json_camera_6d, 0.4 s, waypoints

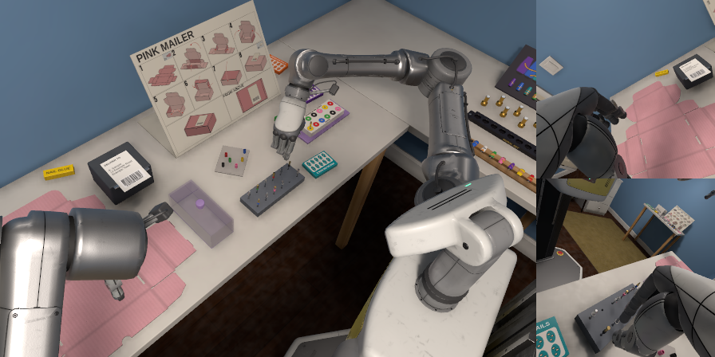R 54 -71 1202, -9 66 75, -34 68 -64, 4, tips 16 36 134, 17 65 135, 7 47 80, -11 44 71. L -270 136 688, -7 62 78, 82 48 -31, 104, tips 9 10 133, 25 -112 135, 6 -113 135, -11 -113 131. Camera 977, 7 -62 -78
{"right": {"position": [0.054, -0.071, 1.202], "rotation": [0.936, 0.311, -0.166, -0.342, 0.684, -0.645], "gripper": 0.004, "thumb": [0.016, 0.036, 0.134], "index": [0.017, 0.065, 0.135], "middle": [0.007, 0.047, 0.080], "ring": [-0.011, 0.044, 0.071]}, "left": {"position": [-0.270, 0.136, 0.688], "rotation": [0.561, -0.625, 0.542, 0.825, 0.476, -0.305], "gripper": 0.104, "thumb": [0.009, 0.010, 0.133], "index": [0.025, -0.112, 0.135], "middle": [0.006, -0.113, 0.135], "ring": [-0.011, -0.113, 0.131]}}

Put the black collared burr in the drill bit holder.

{"right": {"position": [0.059, -0.050, 1.218], "rotation": [0.931, 0.342, -0.127, -0.337, 0.676, -0.655], "gripper": 0.004, "thumb": [0.016, 0.036, 0.134], "index": [0.017, 0.065, 0.135], "middle": [0.007, 0.047, 0.080], "ring": [-0.011, 0.044, 0.071]}, "left": {"position": [-0.270, 0.136, 0.689], "rotation": [0.561, -0.626, 0.542, 0.825, 0.477, -0.304], "gripper": 0.104, "thumb": [0.009, 0.010, 0.133], "index": [0.025, -0.112, 0.135], "middle": [0.006, -0.113, 0.135], "ring": [-0.011, -0.113, 0.131]}}
